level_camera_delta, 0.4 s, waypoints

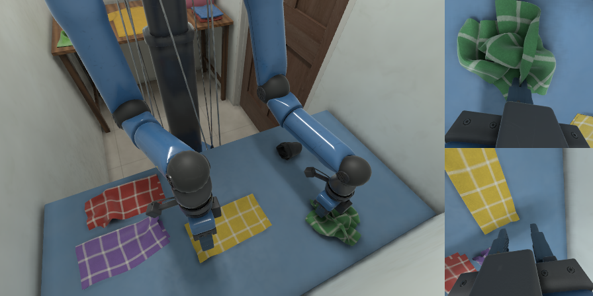R -30 551 152, 10 97 -22, 31 -25 -92, 42. L 334 670 261, 3 100 -7, -83 -2 -55, 2. Base. Camera 1444, 2 79 61, 100 -2 0

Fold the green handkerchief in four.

R502498504505505482500 L500447496493504496498 B500500500
